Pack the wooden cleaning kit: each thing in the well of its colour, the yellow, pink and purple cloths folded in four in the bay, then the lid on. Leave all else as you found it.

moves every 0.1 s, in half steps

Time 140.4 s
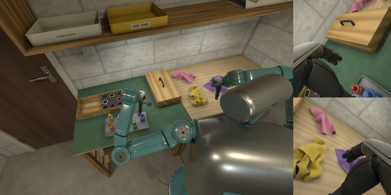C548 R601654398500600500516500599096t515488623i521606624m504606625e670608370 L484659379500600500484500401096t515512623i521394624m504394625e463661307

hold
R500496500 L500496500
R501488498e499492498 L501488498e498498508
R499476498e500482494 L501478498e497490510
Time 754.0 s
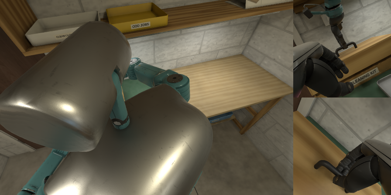C548 R401665413500600500477500597005t515539623i520559625m505559625e479602394 L401675360525577559519556419020t515470624i521436625m504435625e385634243

R502500501498500501500
R501502502
R501502502500500500500
R500502500t504528486
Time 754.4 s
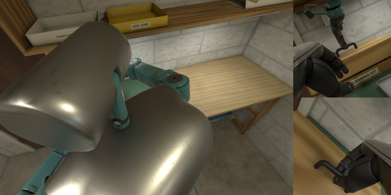C548 R401665413500600499476501597005t515539623i520559625m505559625e479602394 L401675360525577559519556419020t515470624i521436625m504435625e385634243

R501502498
R501502498
R500502500
hold
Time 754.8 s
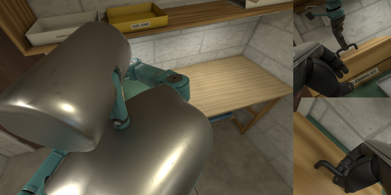C548 R401666413500600499477501597005t515539623i520559625m505559625e479602394 L401675360525577559519556419020t515470624i521436625m504435625e385634243

R500500500
R501502498
R500502500
R500502500
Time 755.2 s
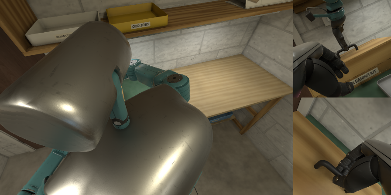C548 R401667413500600499477501597005t515539623i520559625m505559625e479603394 L401675360525577559519556419020t515470624i521436625m504435625e385634243

hold
R501502498
R500504500
hold
hold
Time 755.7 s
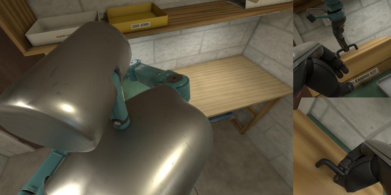C548 R401668413500600499476501597000t515547620i520554623m505552622e479604393 L401675360525577559519556419020t515470624i521436625m504435625e385634243

Rt504521489i500484492m499495498
Ri500484493
Rm500496499
Rm500496499
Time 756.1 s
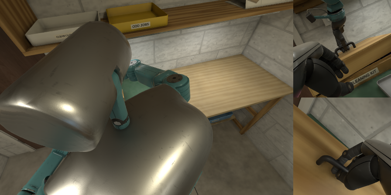C548 R401668413500600499477501597000t516550619i528551622m504550621e479604393 L401675360525577559519556419020t515470624i521436625m504435625e385634243

Ri492487494
hold
Rm501495498
Ri497488494
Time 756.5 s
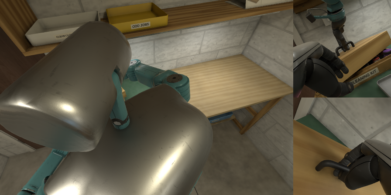C548 R401668413500600499476501597000t514553618i522550622m504551622e479604393 L401675360525577559519556419020t515470624i521436625m504435625e385634243

Rt505516492
hold
Ri496487494
Rt504517491
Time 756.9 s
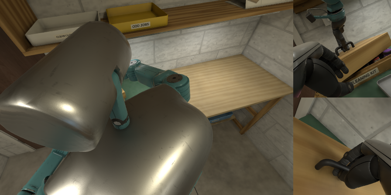C548 R401668413500600499477501597000t515553619i524549622m504551623e479604393 L401675360525577559519556419020t515470624i521436625m504435625e385634243

Rm500494497
R500496500500502500500i495487493
R500496500500504500500
R500496500502506501500
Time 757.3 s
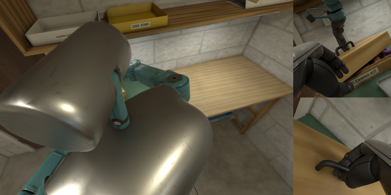C548 R401668413500600499478501598000t513553619i521549622m504551622e478603393 L401675360525577559519556419020t515470624i521436625m504435625e385634243

R501496498502506501500t506518490m501493497
R501496498500506500500t507518490i499486494m501494498
R500496500500506500500
R500496500500508500500i499486493
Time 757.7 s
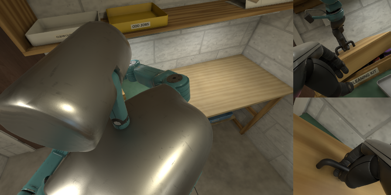C548 R401668413500600499482501598000t514553619i522549623m503550623e477604392 L401675360525577559519556419020t515470624i521436625m504435625e385634243

R501496498500508500500t506519489i497486492m501494497
R501498498500508500500t507519489i497486493
R501498498499508502500
R501496498500508500500
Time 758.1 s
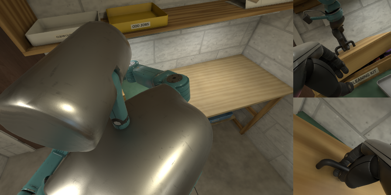C548 R401668413500600499489501599000t514553619i522549623m503550623e476604391 L401675360525577559519556419020t515470624i521436625m504435625e385634243

R501496498502508501500
R498498499502508501500
R500498500500508500500
R501498498500508500500t508519489
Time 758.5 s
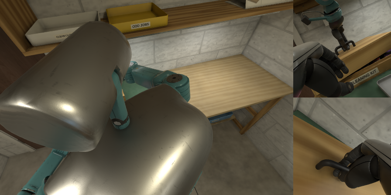C548 R401668413500600499495501600000t514553619i522549623m503550623e474604390 L401675360525577559519556419020t515470624i521436625m504435625e385634243

R501498498500510500500
R501498498500508500500
R501496498499506502500
R500496500502506501500
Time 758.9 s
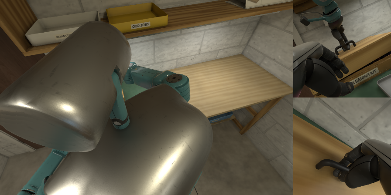C548 R401668412500600499501501600000t514553619i522549623m503550623e473604389 L401675360525577559519556419020t515470624i521436625m504435625e385634243

R500498500502504501500
R498498499500502500500
R500498500500502500500t509520488i497485492
hold
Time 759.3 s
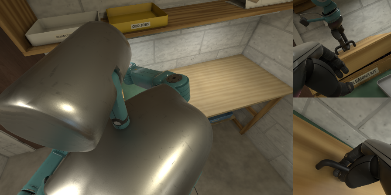C548 R401668412500600499503501600000t514553619i522549623m503550623e473604388 L401675360525577559519556419020t515470624i521436625m504435625e385634243

hold
hold
hold
R500496500m502493497
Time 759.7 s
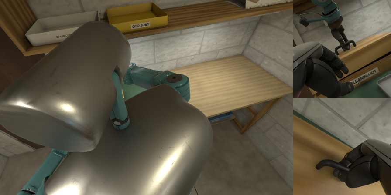C548 R401668412500600499503501600000t514553619i522549623m503550623e473604388 L401675360525577559519556419020t515470624i521436625m504435625e385634243

Rt510520488
hold
hold
Rm500493496
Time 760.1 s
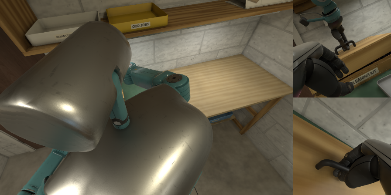C548 R401667412500600499503501600000t515553619i522549623m505550623e473604388 L401675360525577559519556419020t515470624i521436625m504435625e385634243

hold
R500498500500502500500
hold
R501500498498502499500t510521487
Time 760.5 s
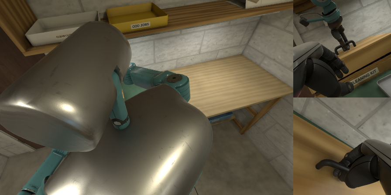C548 R401668412500600499504501600000t514553619i522549623m504550623e472604388 L401675360525577559519556419020t515470624i521436625m504435625e385634243

R501500498498502499500
R501498498500504500500
R501498498500504500500t511521487
hold
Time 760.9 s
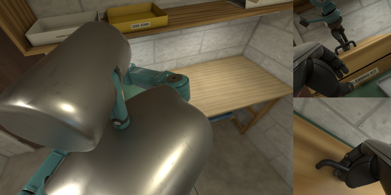C548 R401668412500600498506502600000t514553619i522549623m504550623e472605387 L401675360525577559519556419020t515470624i521436625m504435625e385634243

R501500498498502499500
R501500498498504499500
hold
R500498500500502500500
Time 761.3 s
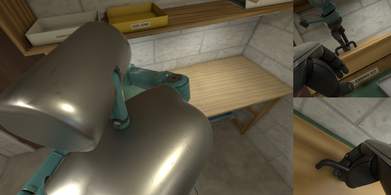C548 R401668412500600497508503600000t514553619i522549623m504550623e471605386 L401675360525577559519556419020t515470624i521436625m504435625e385634243

R500498500500504500500
Rt512521487
hold
R500498500
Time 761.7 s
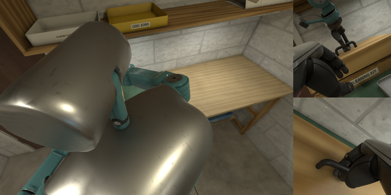C548 R401669412500600497510503599000t514553619i522549623m504550623e471605386 L401675360525577559519556419020t515470624i521436625m504435625e385634243

hold
hold
Rt512522486i497485493
hold
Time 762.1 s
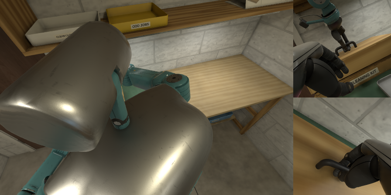C548 R401669412500600497510503599000t514553619i522549623m504550623e471605386 L401675360525577559519556419020t515470624i521436625m504435625e385634243

hold
Rt513522486i497485492
hold
hold
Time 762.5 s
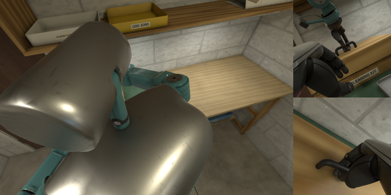C548 R401669412500600497510503599000t514553619i522549623m504550623e471605386 L401675360525577559519556419020t515470624i521436625m504435625e385634243

hold
R502498499
hold
R501498498498502499500
